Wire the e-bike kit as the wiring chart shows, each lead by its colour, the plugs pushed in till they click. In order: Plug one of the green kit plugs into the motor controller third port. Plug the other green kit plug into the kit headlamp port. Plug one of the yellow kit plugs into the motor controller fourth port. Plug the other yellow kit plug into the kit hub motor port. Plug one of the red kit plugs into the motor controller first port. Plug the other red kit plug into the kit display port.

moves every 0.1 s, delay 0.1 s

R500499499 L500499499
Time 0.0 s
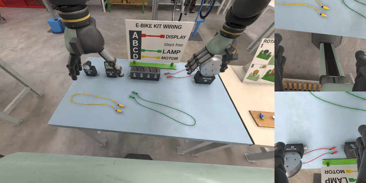C553 R575576344500600500400500505126t500425645i523574647m500574647r477574647e612495279 L467558319500600500600500494126t500576645i523426647m500426647r477426647e401481279 E503553

R500497499 L500498499
R499493499e499494502 L499493499e501494501
R499486498e499487502 L499486498e500487501
R499481498e499481502 L499481498e501482501
R500476498e498478501 L500476498e502479500
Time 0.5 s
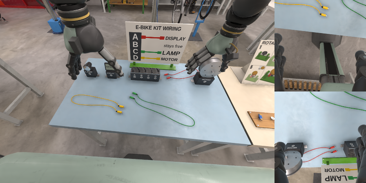C553 R575576344500600500400500505126t500425645i523574647m500574647r477574647e612496278 L467558318500600500600500494126t500576645i523426647m500426647r477426647e401482279 E503553

R500474499e497478501 L500475499e502478500
R499477499e498479502 L500477499e502479501
R499480499e499481502 L499480499e501480502
R500480499e499480502 L499480499e501480502
R500479499e499480502 L499480498e501480502
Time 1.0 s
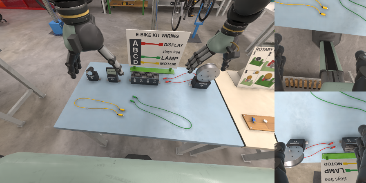C553 R575575344500600500400500505126t500425645i523574647m500574647r477574647e611495278 L467557319500600500600500494126t500576645i523426647m500426647r477426647e401481279 E503553

R499477498e498479502 L500478498e501479501
R499478498e499480502 L500478498e501479501
R499478498e499479502 L499478498e501479501
R500479499e499479502 L499479499e501479502
R500479499e499479502 L500479499e501479502
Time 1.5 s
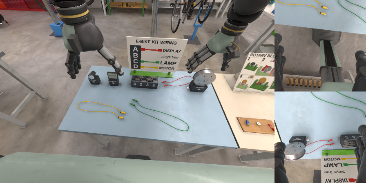C553 R575574344500600500400500505126t500425645i523574647m500574647r477574647e611495278 L467557318500600500600500494126t500576645i523426647m500426647r477426647e401481279 E503553

R499479499e499479502 L500479499e501479502
R499481498e499480502 L499481499e501480502
R500486498e500483503 L499486498e500482504
R500492499e500491503 L500493498e500490504
R499497499
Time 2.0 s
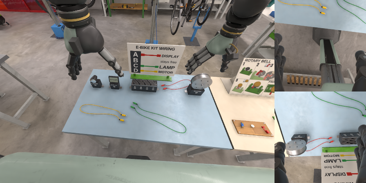C553 R575576344500600500400500505126t500425645i523574647m500574647r477574647e612495279 L467558318500600500600500494126t500576645i523426647m500426647r477426647e401481279 E503553

hold
L499498499
hold
hold
B502503504
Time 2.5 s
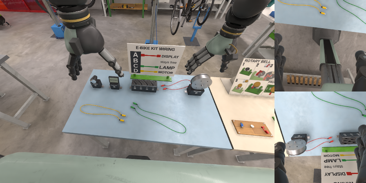C553 R575576344500600500400500505126t500425645i523574647m500574647r477574647e612495279 L467558319500600500600500494126t500576645i523426647m500426647r477426647e401481279 E503553

B506512515
B512524530
B517534544
B522543555
B525551564
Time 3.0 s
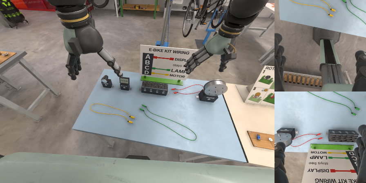C553 R573577345499600500400499505126t500425645i523574647m500574647r477574647e612495277 L466558319500600500600500494126t500576645i523426647m500426647r477426647e401481281 E503553

B526556570
B525555570
B525553568
B523549563
B520543556
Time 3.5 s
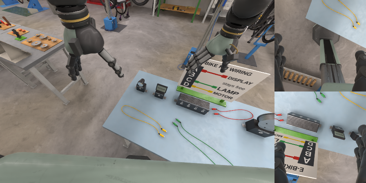C553 R575576343500600500400500505126t500425645i523574647m500574647r477574647e613495277 L468559318501600500600499494126t500576645i523426647m500426647r477426647e402481277 E503553

B516533543
B512522529
B506511515
hold
hold
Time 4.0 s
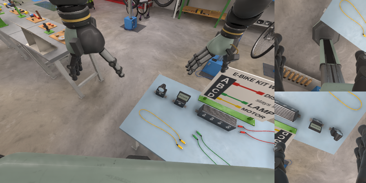C553 R576576343500600500400500505126t500425645i523574647m500574647r477574647e615495276 L468559318501600500600499494126t500576645i523426647m500426647r477426647e404480278 E503553

hold
hold
hold
hold
hold
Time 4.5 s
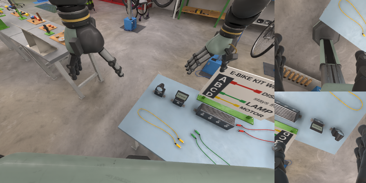C553 R575576344500600500400500505126t500425645i523574647m500574647r477574647e611495279 L467558319500600500600500494126t500576645i523426647m500426647r477426647e401481279 E503553

hold
hold
L502499497
E488500
E462501
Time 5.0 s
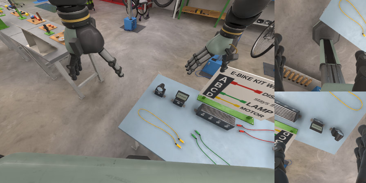C553 R574576344500600500400500505126t500425645i523574647m500574647r477574647e611495279 L467558318500600500600500494126t500576645i523426647m500426647r477426647e401481279 E503553

E428501
E399502
E383502
E385502
E406502
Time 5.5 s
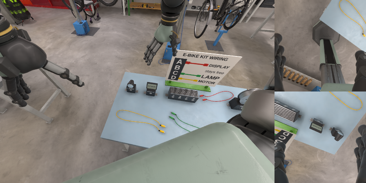C553 R520576366500600500408500461126t500425645i523574647m500574647r477574647e582495323 L434558296500600500592500538126t500576645i523426647m500426647r477426647e392481232 E477554

E440501
hold
hold
hold
hold
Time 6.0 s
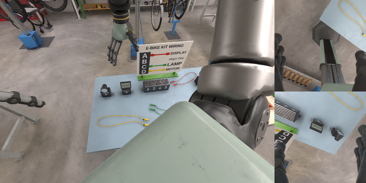C554 R484576366500600500422500438126t500425645i523574647m500574647r477574647e555495342 L420558276500600500579500561126t500576645i523426647m500426647r477426647e396481203 E462554

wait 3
Ri500504498r500504498
Ri500513494r500513494
Ri500518490r500518490
Ri500524485r500524485
Ri500516489r500516489
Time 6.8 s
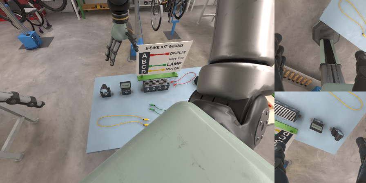C554 R484576366500600500422500438126t500425645i523587640m500574647r477587640e555495342 L420558276500600500579500562126t500576645i523426647m500426647r477426647e396481203 E462554

Ri500512491r500512491
hold
hold
R502502498t500502500m500499500 L495499494
R503504498t500505500m500495500e499498499 L488499488
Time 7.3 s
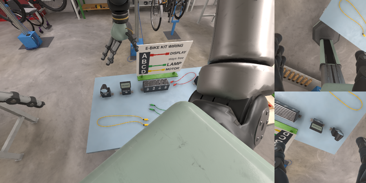C554 R484576366500600500422500438126t500424645i523602629m500574647r477602629e555495342 L420558276500600500579500561126t500576645i523426647m500426647r477426647e396481203 E462554

R503505498t500508500m500492500e499496497 L477499480
R503505497t500510500m500490500e500497498 L468500472
R504505497t500511500m500490500 L466500469
R503504498t500509500m500490500 L469499472
R504505499t500507499m500489499 L479499482
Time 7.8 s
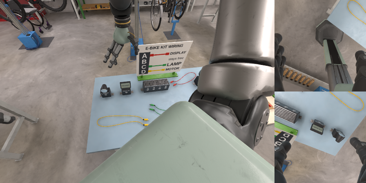C554 R486580366500600500422500438107t500437645i523602629m500561647r477602629e556494342 L405558264501600501579499562126t500576645i523426647m500426647r477426647e392485191 E462554

R505505499t500506499m500489499 L490500492
R504503500t500506500m500489500 L497500497
Rt500507500m500489498 L501499499
Rt500508500m500489493
Rt500509500m500489489
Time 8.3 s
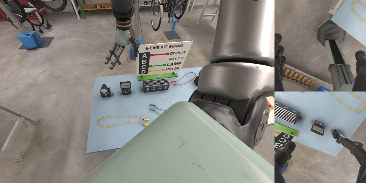C554 R487582366500600500422500438081t500445645i523602629m500544646r477602629e557495342 L400558261500600501579499562126t500576645i523426647m500426647r477426647e391488186 E462554

Rt500509498m500495493
Rt500509495m500496493
R500499498t500509493 L501499498
R501499498t500508491 L501499498
R501499498 L501499498
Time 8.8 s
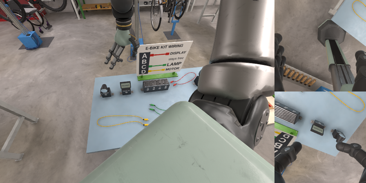C554 R486581366500600500422500438060t500457642i523602629m500534634r477602629e557495342 L400558261500600501579499562126t500576645i523426647m500426647r477426647e391487186 E462554

Rt500503494m500500499
Rt500502495
Rt500501500m500498499
R502502499500499500500t500498502m500499500
R505506498500498500500t500500501m500499500
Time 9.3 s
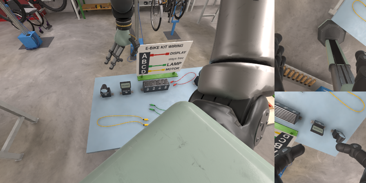C554 R486581366500600500422500437052t500464633i523602629m500533633r477602629e557495342 L400558260500600501579499562126t500576645i523426647m500426647r477426647e391487186 E462554

R510515497500496500500t500501498m500501500
R515526497500494500500
R521535497500492500500
R526541496500491500500
R528545495500490500500
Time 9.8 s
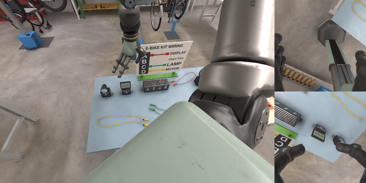C554 R494595365500600500429500429051t500465632i523602629m500534633r477602629e562500345 L400558260500600501579499562126t500576645i523426647m500426647r477426647e391487186 E462554

R529545495500490500500e520526509
R526542496500491500500
R522537496500491500500
R517528496500493500500
R511518497501495500500
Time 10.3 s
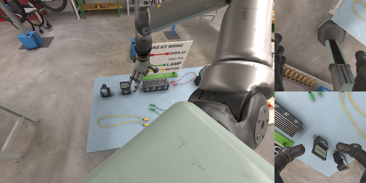C554 R507618363500600500443500418051t500465631i523602629m500534633r477602629e572512348 L400558260500600501579500562126t500576645i523426647m500426647r477426647e391487185 E462554

R506509497501497500500
R502502498
hold
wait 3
R500499500
hold
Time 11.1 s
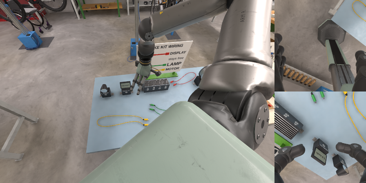C554 R510622363500600500446500416051t500465631i523602629m500534633r477602629e574515349 L400558260500600500579500562126t500576645i523426647m500426647r477426647e391487186 E462554

hold
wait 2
R502499500
R505499501500501500500
R507498503501501500500
R510498505502502500500
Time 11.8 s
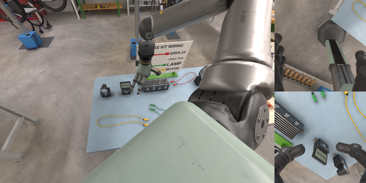C554 R510622364500600500446500416051t500465631i523602629m500534633r477602629e575515349 L400558260500600500579500562126t500576645i523426647m500426647r477426647e391487186 E462554

R513498507502502500500e505498496
R515497508502503500500e507495494
R517497508502503499500e509496494
R519498509502503499500e511498494
R521498510502504500500e513498492
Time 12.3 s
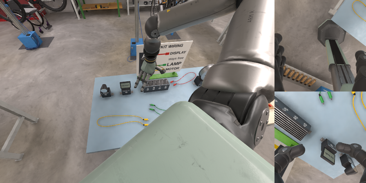C554 R517621368501600504442503419051t500465631i523602629m500534633r477602629e580514346 L400558260500600501579499562126t500576645i523426647m500426647r477426647e391487186 E462554

R524498510503504500500e515499491
R525499509503504499500e515500491
R526500507502505500500e514502491
R527501506502505500500e517503490
R527502505502505500500e516504490
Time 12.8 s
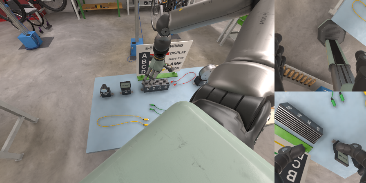C554 R530620374501600507435506424051t500465631i523602629m500534633r477602629e589515340 L400558260500600500579499562126t500576645i523426647m500426647r477426647e391487186 E462554

R526505503501504500500e518505489
R525507501501504501500e518509489
R524509499500504501500
R522511496500503501500
R518513494499503502500e516516491
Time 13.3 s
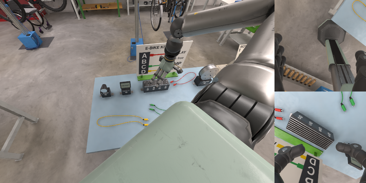C554 R544624376500600509429506430051t500465631i523602629m500534633r477602629e600519334 L400558261500600500579499562126t500576645i523426647m500426647r477426647e391487186 E462554

R515515493499502502500e515521493
R512518492499501502500e514523494
R508520490498500502500e513523495
R504520488498499502500e509524497
R500520487498498502500e506524499
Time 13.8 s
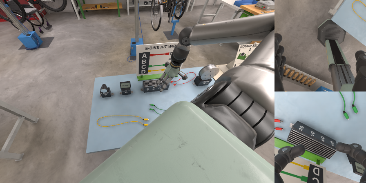C554 R552634373496600506427501432051t500465631i523602629m500534633r477602629e608529329 L400558261500600501579499562126t500576645i523426647m500426647r477426647e390487186 E462554

R496521487497497502500e505524501
R493521487497496502500e502524503
R491521487498495502500e501524503
R489519487498494502500e500524504
R487517488498494502500e497520506
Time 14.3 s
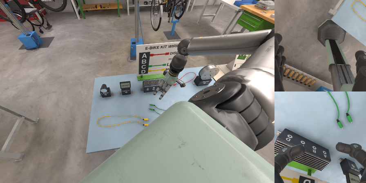C554 R549646367492600501431495427051t500465631i523602629m500534633r477602629e610541330 L400558261500600500579500562126t500576645i523426647m500426647r477426647e390487186 E462554

R486517488498493501500e494517509
R486516489499492501500e492516509
R486513490499492500500
R486511491500492500500
R486510493500492500500e491512510
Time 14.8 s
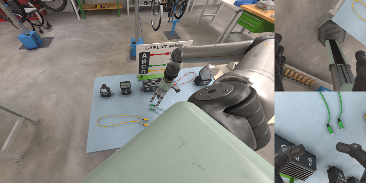C554 R542655361490599496442491419051t500465631i523602629m500534633r477602629e607550333 L400558261500600500579500562126t500576645i523426647m500426647r477426647e391487186 E462554

R488509494500491499500e490510511
R489507495501491499500e489507511
R491506497501492499500e489504511
R492504498501492498500e489500512
R494503499502493498500e488499511
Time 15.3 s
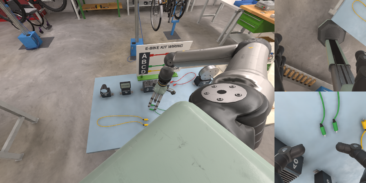C554 R535661359492600495456492411051t500465631i523602629m500534633r477602629e602556338 L400558261500600500579500562126t500576645i523426647m500426647r477426647e390488186 E462554

R495502499502493498500e490499509
R497502499502493498500e490499508
R498501500502494498500
R498500501501495498500
R499500501501496498500e492497507
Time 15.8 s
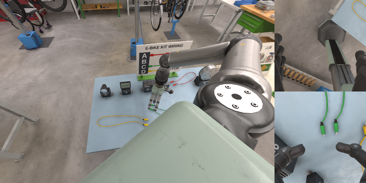C554 R533662359496600498468497405051t500465631i523602629m500534633r477602629e597555343 L400558261500600501579500562126t500576645i523426647m500426647r477426647e391487186 E462554

R499500502502496498500
hold
R501499500501498499500
R500499500501498499500
hold
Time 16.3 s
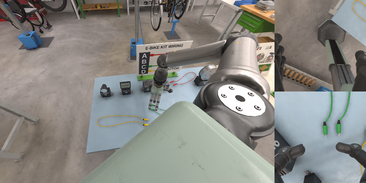C554 R533662360499600500474500403051t500465631i523602629m500534633r477602629e595554345 L400558261500600500579500562126t500576645i523426647m500426647r477426647e391487186 E462554

R500499499
hold
hold
R499507500
R498516500500499501500
R496528501e486507509
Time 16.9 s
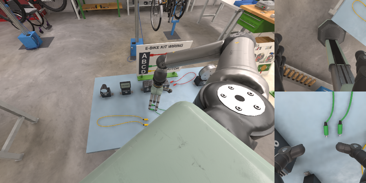C554 R532665361500600500475500403051t500465631i523602629m500534633r477602629e594554346 L400558261500600501579500562126t500576645i523426647m500426647r477426647e391487186 E462554

R496537502500499501500e482509511
R496531501
R499521499
R500509499501500501500
R500502498
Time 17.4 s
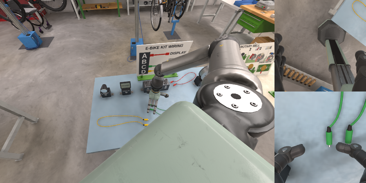C554 R531680362499600500476499403051t500465631i523602629m500534633r477602629e587559349 L400558260500600500579500562126t500576645i523426647m500426647r477426647e391487185 E462554

hold
hold
hold
R501501499
R501503499
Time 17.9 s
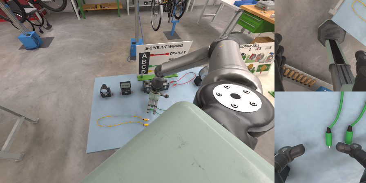C554 R530681362498600500476500403051t500465631i523602629m500534633r477602629e587559349 L400558261500600501579500562126t500576645i523426647m500426647r477426647e391487186 E462554

R502504498
R502504498500499500500
R502505498
R502505498
R502505498
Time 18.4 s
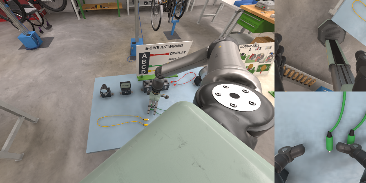C554 R531684362498600500477500403051t500465631i523602629m500534633r477602629e586560350 L400558260500600500579500562126t500576645i523426647m500426647r477426647e391487186 E462554

R501504498
R502504498
R502504499
R501504499
R500505498
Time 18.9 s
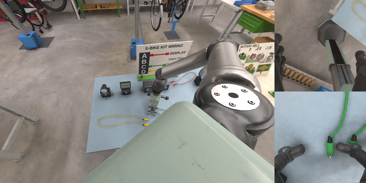C554 R532686361498600500477500403051t500465631i523602629m500534633r477602629e586562350 L400558261500600500579500562126t500576645i523426647m500426647r477426647e391487186 E462554

R500505498
R500499499
hold
hold
hold
